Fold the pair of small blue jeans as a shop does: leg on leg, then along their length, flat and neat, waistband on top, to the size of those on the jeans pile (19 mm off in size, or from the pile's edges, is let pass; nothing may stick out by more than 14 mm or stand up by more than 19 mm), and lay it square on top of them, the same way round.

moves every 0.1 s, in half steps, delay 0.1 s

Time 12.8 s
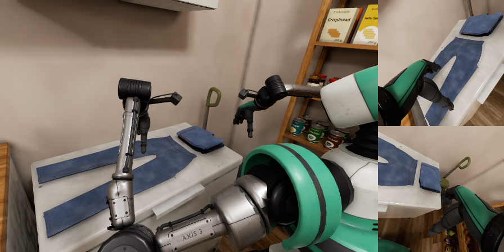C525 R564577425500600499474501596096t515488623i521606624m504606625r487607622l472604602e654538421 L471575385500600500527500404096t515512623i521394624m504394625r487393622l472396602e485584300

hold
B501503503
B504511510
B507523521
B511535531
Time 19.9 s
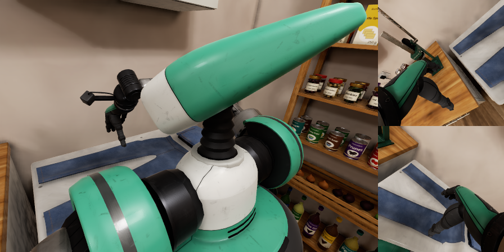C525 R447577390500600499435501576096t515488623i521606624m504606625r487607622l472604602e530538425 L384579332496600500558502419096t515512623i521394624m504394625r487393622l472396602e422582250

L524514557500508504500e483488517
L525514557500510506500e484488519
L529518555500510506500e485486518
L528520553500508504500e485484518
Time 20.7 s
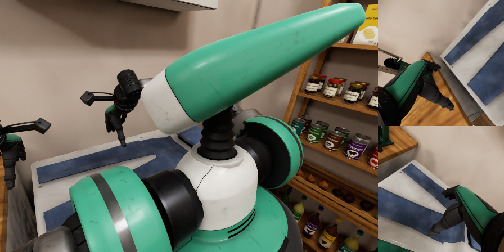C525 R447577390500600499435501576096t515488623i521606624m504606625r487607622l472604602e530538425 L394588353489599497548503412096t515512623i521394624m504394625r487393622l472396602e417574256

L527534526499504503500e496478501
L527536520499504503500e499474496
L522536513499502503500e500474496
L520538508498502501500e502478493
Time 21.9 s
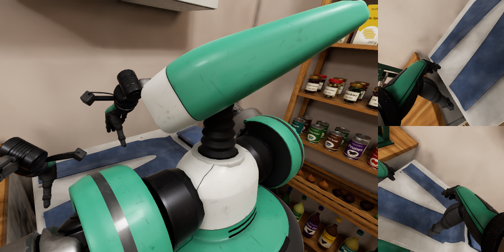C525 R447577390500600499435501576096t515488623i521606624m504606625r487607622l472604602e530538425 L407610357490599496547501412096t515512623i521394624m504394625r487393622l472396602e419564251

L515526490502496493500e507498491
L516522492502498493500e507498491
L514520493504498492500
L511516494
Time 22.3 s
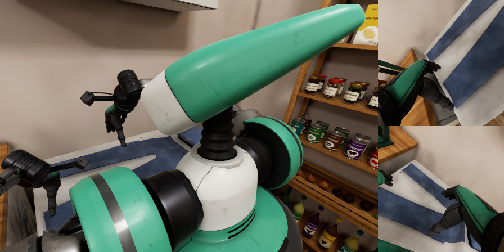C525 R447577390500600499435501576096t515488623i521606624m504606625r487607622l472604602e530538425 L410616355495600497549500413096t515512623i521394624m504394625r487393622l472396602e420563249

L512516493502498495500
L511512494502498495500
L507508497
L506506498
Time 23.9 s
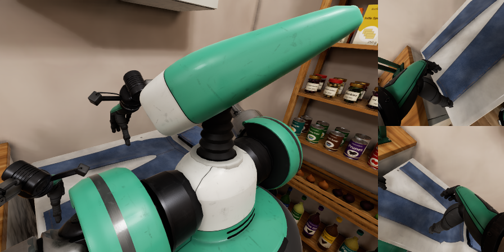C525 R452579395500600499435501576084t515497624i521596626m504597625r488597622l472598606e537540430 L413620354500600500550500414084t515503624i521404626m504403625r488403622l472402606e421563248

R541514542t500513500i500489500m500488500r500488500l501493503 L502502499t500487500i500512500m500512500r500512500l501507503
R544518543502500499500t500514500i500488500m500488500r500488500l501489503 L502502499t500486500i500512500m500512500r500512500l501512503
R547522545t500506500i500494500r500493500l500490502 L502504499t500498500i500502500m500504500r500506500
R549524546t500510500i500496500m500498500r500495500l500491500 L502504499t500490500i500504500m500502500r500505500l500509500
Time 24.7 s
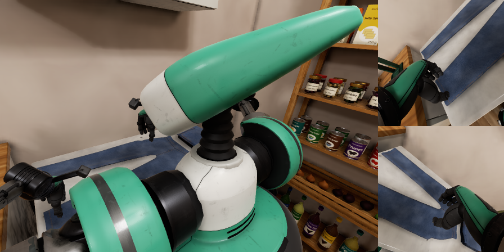C525 R471588414500600500435500576047t515516624i521577625m504578625r488578622l472582609e564550437 L413621354500600500550500414048t515485624i521422626m504421625r488422622l472418610e421563248

R551534545t500508499i500495499m500497499l500498500 L502502499t500499500i500501500m500502500l500500499
R550536543t499495501i500503501m500500501 L502504499t500501500l500501500
R550538541i500502500 L502504499
R549540539 L502504499
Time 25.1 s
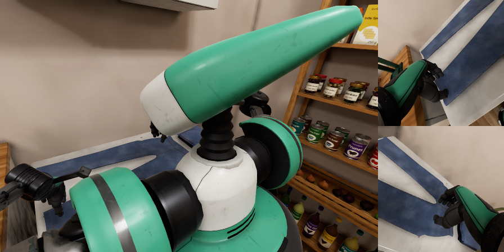C525 R481595423500600500435500576039t515521624i521574625m504576625r488577622l472579609e579556436 L413622353500600500550500414042t515481624i521424625m504424625r488423622l473421609e421563248

R548542538t500498500 L500504500
R547544534 L500504500
R546546532 L502502499
R543548529 L502502499
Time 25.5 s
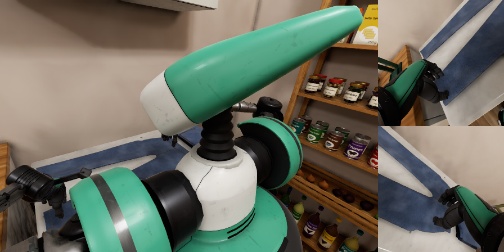C525 R491604431500600499435500576044t515517624i521576625m504576626r488577622l472579609e593561432 L414623353500600500550500414043t515482624i521424626m504424625r488423622l473421609e421563248

R540548528 L502502499501498502500
R539548524 L500504500
R536546521 L502504499500500500500
R532544518
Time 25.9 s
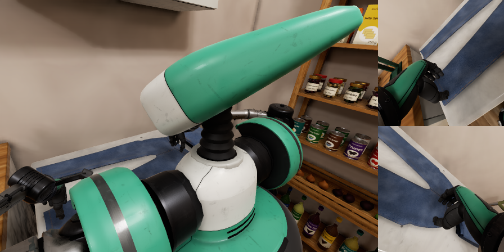C525 R500615437500600500435500576044t515517624i521576625m504576626r488577622l472579609e603565427 L414624353499600500551500414043t515482624i521424626m504424625r488423622l473421609e421563248

R530540517 L500502500
R526536514 L500502500
R523530511
R514518508
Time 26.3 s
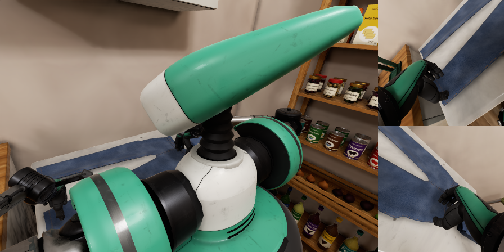C525 R505623440500600500435500576044t515517624i521576625m504576626r488577622l472579609e608566423 L414624353500600500551500414043t515482624i521424626m504424625r488423622l473421609e421563248

hold
hold
hold
hold
R501504497502500499500 L501506497
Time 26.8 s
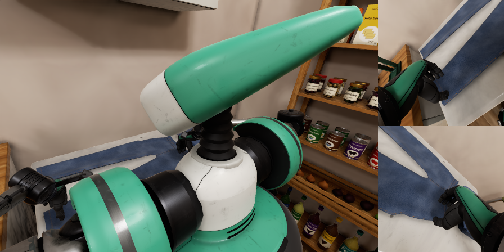C525 R507625441500600500435500576044t515517624i521576625m504576626r488577622l472579609e609566423 L414624353500600500551500414043t515482624i521424626m504424625r488423622l473421609e421563248

R502510495 L503512497
R502514495 L503516497
R502516495501500502500 L502518495503500501500
R505520496503500501500 L504522494
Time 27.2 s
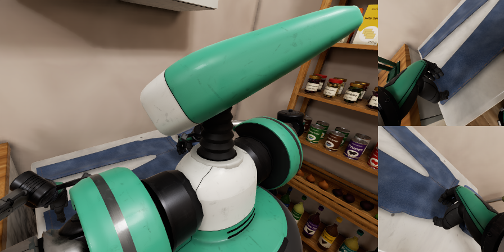C525 R507627440500600501435499576044t515517624i521576625m504576626r488577622l472579609e609567422 L414627353500600501551501414043t515482624i521424626m504424625r488423622l473421609e421563248

R505522496503500501500 L506522493
R503520497 L506520493
R503520497501500502500 L505518492501500502500
R501516497 L505516492
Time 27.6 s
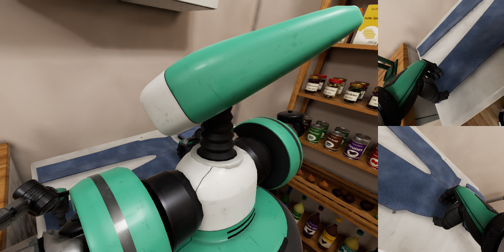C525 R508632439499600502435498576044t515517624i521576625m504576626r488577622l472579609e609568422 L416632351499600501551502414043t515482624i521424626m504424625r488423622l473421609e422563247

R501512497 L504514494
L503508497502500499500
R500504500
hold
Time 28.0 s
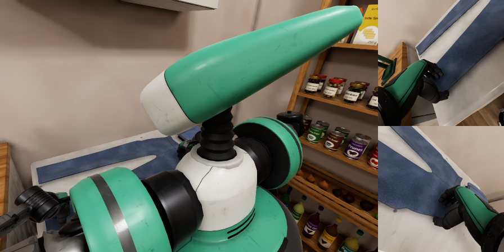C525 R508634439499600502435498576044t515517624i521576625m504576626r488577622l472579609e609568422 L416634350499600502551503414043t515482624i521424626m504424625r488423622l473421609e422563246

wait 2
R500500500 L500500500
R500504500 L500502500
R500506500 L500506500
R500506500 L500506500
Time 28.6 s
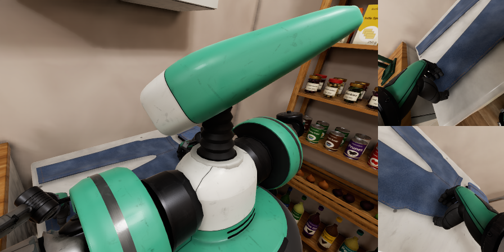C525 R508634439499600502435498576044t515517624i521576625m504576626r488577622l472579609e609568422 L416634350499600502551503414043t515482624i521424626m504424625r488423622l473421609e422563247

R500504500 L500504500
R500504500 L500504500
R500506500 L500506500m500499500
R500506500
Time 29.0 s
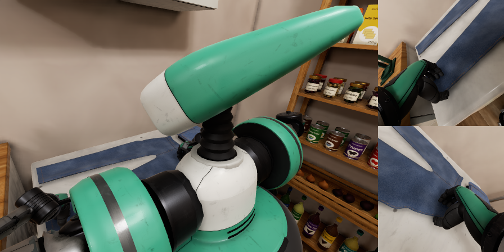C525 R508636439499600502435498576044t515517624i521576625m504576626r488577622l472579609e609568422 L416635350499600503551503414043t515482624i521424625m504424625r488423622l473421609e422563247

R500506500 L500504500
R500506500
Rm500500499 Lt500501500
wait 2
Rt500505500i500496500m500496500r500495500l500495500 Lt500496500i500505500m500504500r500505500l500504500
R497506503499500498500 L499504503
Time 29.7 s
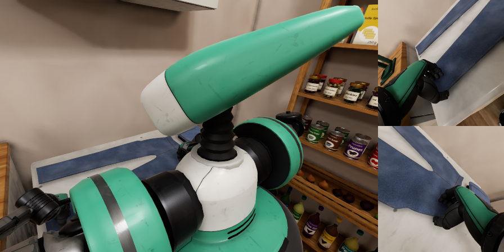C525 R508636439499600502435498576043t515518624i521576625m504576625r488576622l472578609e608568423 L416635350499600503551503414043t515482624i521424625m504425625r488424622l473422609e422563247

R496504506i500496500r500495500l500495500 L498504505497500499500i500505500m500504500r500505500
R496504506497502497500t501505500i500496500m500496500r500495500l500495500 L496504506t500496500i500505500m500504500r500505500l500504500
R496504506t500504500i500496500m500496500r500495500l500495500 L496504506t500496500i500505500m500504500r500505500l500504500
R496504506t500504500i500496500m500496500r500495500l500495500 L498504505i500505500m500504500r500505500l500504500
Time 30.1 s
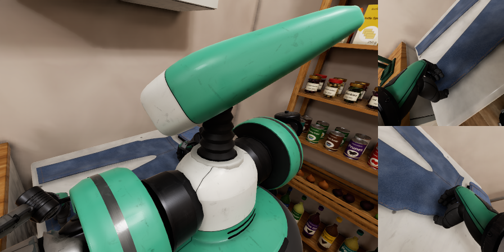C525 R507636440500600501436499576033t515522624i521570625m504570625r488569622l472571609e607568424 L416635352499600502551502414032t515477624i521431625m504431625r488431622l473428609e421564248

R498506505t500504500i500496501m500496501r500495500l500495500 L498504505t500496500i500505500m500504501r500505500l500505500
R498506505t500505500i500497501m500497501r500495500l500495500 L498504505t500496500i500505500m500504501r500505500l500505500
R498506505t500505500i500496501m500496501r500495500l500495500 L498506505t500496500i500505500m500504500r500505500l500505500
R498506505t500505500i500495500m500495500r500495500l500495500 L498506505t500496500i500505500m500505500r500505500l500505500
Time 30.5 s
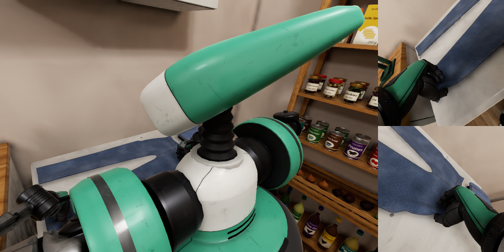C525 R506636441500600501436499576023t515527625i521565626m504565625r488563622l472565609e606569424 L415635353499600502551503414023t515474624i521436625m504436625r488437622l473433609e421565249

R498506505t500505500i500494500m500495500r500495500l500495500 L497504503t500495500i500505500m500505500r500505500l500506500
R498506505t500505500i500494500m500495500r500495500l500495500 L497504503t500495500i500505500r500505500l500506500
R497506503t500505500i500494500m500495500r500494500l501495500 L497506503t500495500i500506500m500505500r500505500l500506500
R497506503t500506500i500494500m500495500r500494500l501495500 L498506505t500495500i500506500m500505500r500505500l500506500
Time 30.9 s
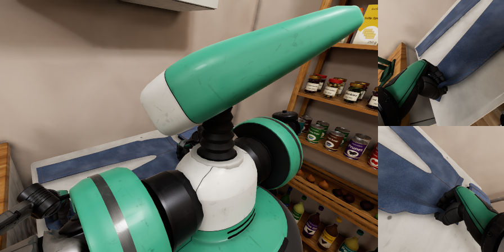C525 R505635442500600501436499576013t515531625i521559626m504559625r488557622l472558609e605569425 L414635354499600502551502414012t516468624i521441626m504441625r488443622l472441610e420566249

R497506503t500506500i500493500m500495500r500494500l500495500 L498506505t499495500i500506500m500504500r500505500l500506500
R497506503t500507499i500493499m500495500r500494500l500495500 L497504503t499495500i500506500m500505500r500505500l500506500
R499506503t500503499i500498499m500494500r500494499l500495500 L497506503t500494499i500506499m500505500r500506500l500506500
Rm500494500l500495500 Lt500493499i500507498m500505500r500506500l500505500
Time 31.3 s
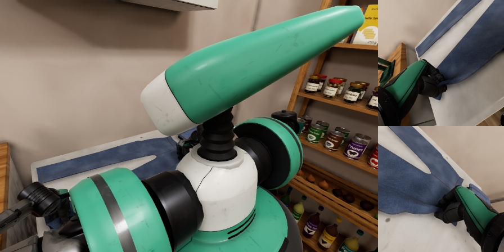C525 R505635443500600501436499577005t516534625i521554626m504554626r487550622l472552609e605569425 L414635355499600502551502414004t515466625i521448626m504446626r488449622l472448610e419566250

Rt499502499m500494499 L500504500t500497499m500505500
Rt499505499i500498500m500499499 L499504498t500495499i500502500m500501500
Rt501519494i499491497m500496497r500499500 Lt502480494i499509497m500504498
R502504499t503533486i499484493m501492495 L499506498t503466486i498517493m501508495
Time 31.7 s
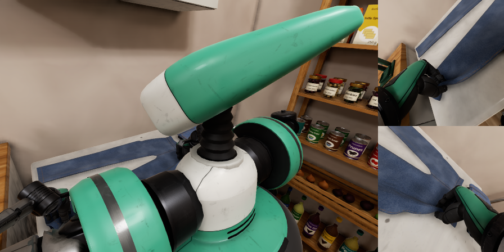C525 R504635443500600501436499576003t516535625i521553626m504552625r487548621l472549609e605569425 L414635355499600502551502414003t515466625i521449626m504448626r487453622l472451610e419566250

Rt505540479i498479489m501489494 Lt505457478i498523489m501511494
Lm501512494
R500506500i497480490 Li497523489
hold
Ri497479490
Rm500488494
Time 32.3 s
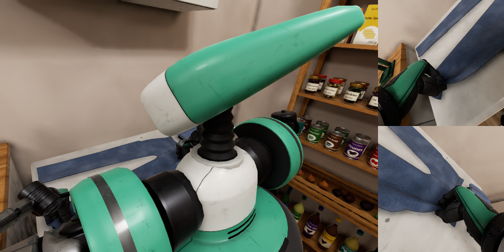C525 R505635443500600501436499577000t516538624i522553625m505552625r487547622l472549609e605569425 L414635355499600502551502414000t515464625i521450626m505448626r488453622l472451610e419566250

hold
L500504500
hold
hold
R501498502 L498496501
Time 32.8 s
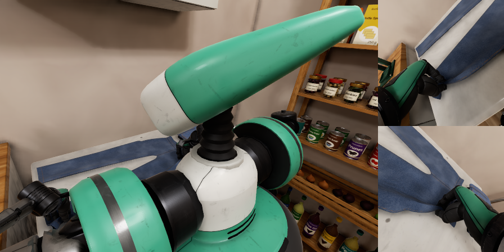C525 R504635442500600501436499576000t516537624i521553626m507552625r487547622l472549609e605569425 L414635355499600502551502414000t515464625i521450626m505448626r488453622l472451610e419567251

R501490502 L498486501
R500482504500498500500 L496476501m500512493
R499478503 L497470503497498499500
R497474503 L495468504
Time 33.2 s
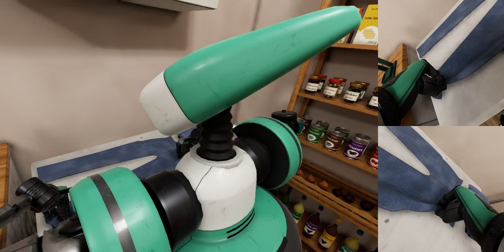C525 R504632443500600501435499576000t516538624i521553626m507552625r487547622l472549609e605568425 L413631355499600501551501414000t515464625i521449626m504448626r488453622l472451610e419566250

R498474505497500499500 L494466507
R495472508 L492466507497498499500
R495472508497500499500 L491464510497498497500
R491472510497500497500 L488464513495498498500
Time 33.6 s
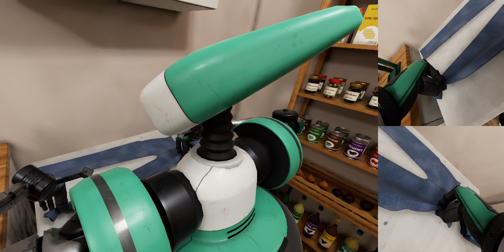C525 R503627444500600499435501576000t516538624i521553626m507552626r487547622l472549609e605567425 L412624357501600499552499415000t515463625i521449626m504449625r488453622l472451610e418566252

R490470512496500495500 L487462518494496496500
R487470518493500494500 L484462521492494495500
R486470520491500493500 L481462524492494495500
R484472519491500493500 L478464525490496495500
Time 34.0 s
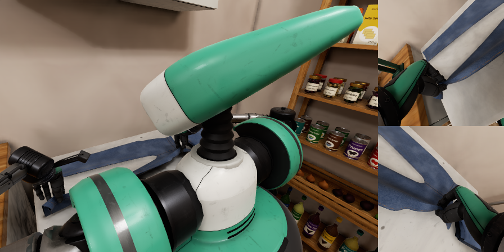C525 R501621447504600495435507576000t516538624i521553626m507552625r487547622l472549609e601566428 L409616361504600494555493417000t515463625i521449626m504449625r488453622l472451610e415569258

R482474520490500491500 L478466525489496493500
R481476524490500491500 L474468529489496493500
R480476527490500491500 L474470533489494493500
R478478527490500491500 L472474534488494492500
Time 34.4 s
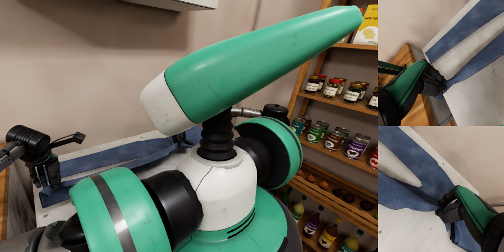C525 R497616452511599488436516575000t516538624i521553626m507552625r487547622l472549609e594565432 L404609366509599487557484420000t515464625i521450626m504449625r488453622l472451610e410572269

R476482526488500492500 L472476534488496492500
R476486526488500492500 L470480535488496492500
R476488528489500489500 L472484534488496492500
R478490527489500489500e452486514 L472490534489496493500
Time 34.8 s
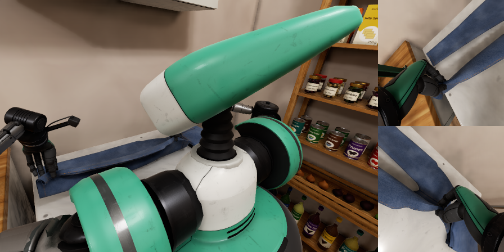C525 R492612457517596480437527573000t516538624i521553626m507552625r487547622l472549609e584563435 L398605373517596479558473424000t515464625i521450626m504449625r488453622l472451610e407574283

R478494525490500491500 L472492534489496493500
R479494525491500493500 L473494531489496493500
R481498524491500493500 L475494531491496493500t506459478
R481498524491500493500i498478489 L476496528492498495500
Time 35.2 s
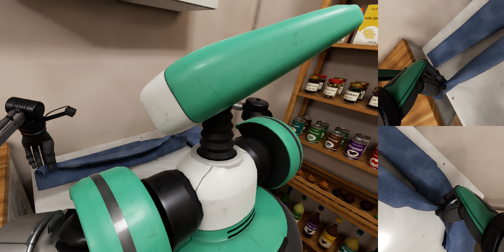C525 R488611462523593473439536571000t516538624i521553626m507552625r487547622l472549609e575562437 L393603380523593472559464428000t515464625i521450626m504449625r488453622l472451610e406574295

R482498522493500492500 L478498525492498495500
R485498518493500494500 L479498523492496495500
R487498516494500496500 L482498520494496496500
R493500509497500497500 L492498512
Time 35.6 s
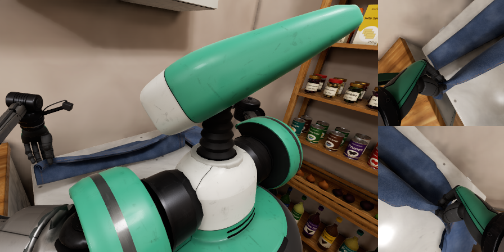C525 R484611466527591468441542569000t517538624i522553626m507552626r487547622l472549609e567561438 L388603385528590468559457431000t515463625i521450626m504449625r488453622l472451610e407573305

hold
hold
hold
hold
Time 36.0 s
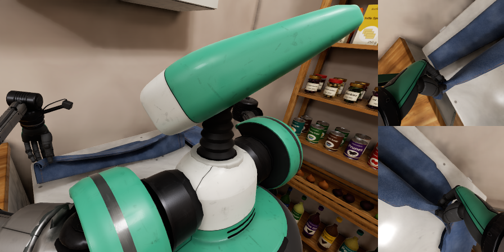C525 R484611466528590468441543568000t517538624i522553626m507552626r487547622l472549609e566561438 L388603385528590468559457431000t515463625i521450626m504449625r488453622l472451610e407572305

hold
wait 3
R496500506 L495504504
R491500510497500499500 L491508510499502498500e500494513
R486504514 L487512516
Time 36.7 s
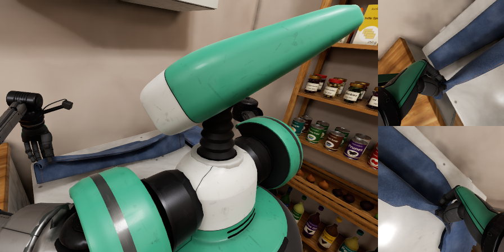C525 R484611467528590468441543568000t517538624i522553626m507552626r487547622l472549609e565561438 L387604386528590468559457431000t515463625i521450626m504449625r488453622l472451610e407572306

R487504516497502499500 L485512516
R485504518499502498500 L485514518
R485506518499500496500 L485516518498500501500
R484508519 L484518519
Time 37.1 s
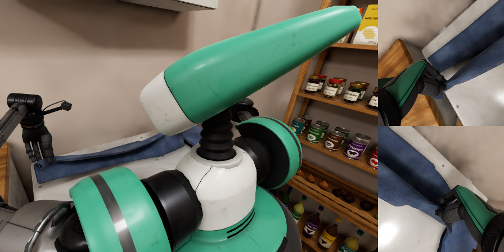C525 R481612471529589466442545568000t517538624i522553626m507552626r487547622l472549609e559562438 L384606389528590467558456431000t515463625i521450626m504449625r488453622l472451610e408572311

R484510519497500499500 L482520522500500500500
R484510519497500499500 L483522523
R484512519 L482524522
R484514519499500498500 L482526522
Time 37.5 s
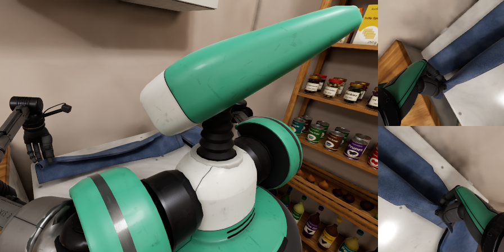C525 R477614475530588464443547567000t517538624i522553626m507552626r487547622l472549609e552563438 L381611394529590466558456431000t515463625i521450626m504449625r488453622l472451610e410573317

R484516519 L482528520
R485518516 L482530520503500501500
R487520516499500498500 L482530522
R487520516 L484530521503500503500
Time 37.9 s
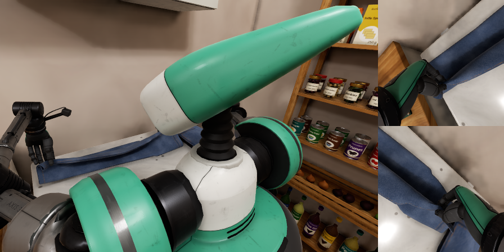C525 R474618478531588464443548567000t517538624i522553626m507552626r487547622l472549609e545564436 L377617398528590467558457431000t515463625i521450626m504449625r488453622l472451610e412574322

R487520516498500501500 L484528519
R488520513 L484526519503500503500
R490520512 L484524521504500505500
R491520510 L485522518504500505500
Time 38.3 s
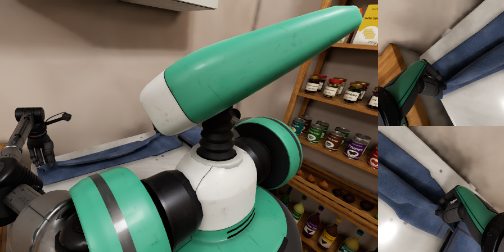C525 R471622482531587463443549566000t517538624i522553626m507552626r487547622l472549609e539566434 L373623403527591469559459430000t515463625i521450626m504449625r488453622l472451610e415575328

R491518510503500501500 L485520516504500505500
R493518509 L487516516506500504500
R495518508503500501500 L489514515506500504500
R494516507503500501500 L489514515
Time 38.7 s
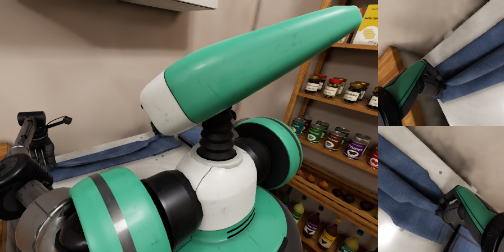C525 R469626484531588464443548567000t517538624i522553626m507552626r487547622l472549609e535568433 L370627406524593472560463429000t515463625i521450626m504449625r488453622l472451610e417575331

R494514507 L490512512503500503500
R495514504503500501500 L492510512506500504500
R497512503 L493508509504500505500
R499506503501500502500 L494504507
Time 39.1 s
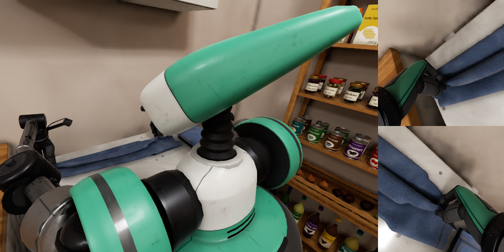C525 R468630485530589465443546568000t517538624i522553626m507552626r487547622l472549609e533570432 L368630409522594475561466428000t515463625i521450626m504449625r488453622l472451610e419575334

R498502501501500502500
hold
R502498499
hold
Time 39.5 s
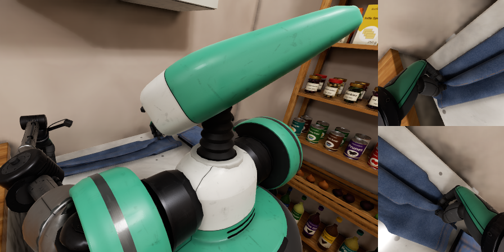C525 R468630485529589466442545568000t517538624i522553626m507552626r487547622l472549609e533570432 L367630410521594475561467428000t515463625i521450626m504449625r488453622l472451610e420575335

hold
hold
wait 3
R500500500503500501500t503534483i497482491m498490495r500503501l500502501 L500500500503500501500t505463481i498519490m501508495r500497500l500498500
R500500500504500505500t500512495i499500498m497506499r499513502l497512502 L500500500505500502500t502485493i500497500m500493500r499485502l497489502
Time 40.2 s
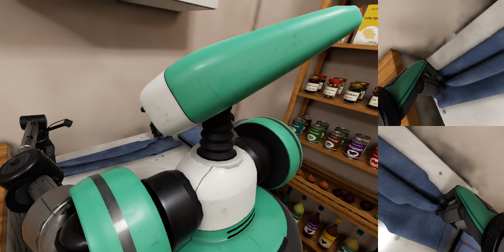C525 R468630485529589466442545568000t517537624i523553626m507552626r487547622l472549610e534570433 L367630410521595475561468428000t515463625i521449626m504449625r488453622l472451610e419575335

R500498500507500506500t498482501i500523501m499526501r498529502l498530502 L502500499506500504500t500515500i500477501m500479501r498469502l497472502
R500498500507500506500t497469501i499527501m498531501r500537500l500532500 L502498499506500504500t500531500i500466500m499469500r499468501l501466500
R500498500509500507500t498464500i498525499m499525499r501526498 L500498500506500504500t500537501i499471498m500474499r501479499
R500498500509500507500t500481499i498516498m499513498r502512498l502510498 L498500501506500504500t500520500i500484498r502491498
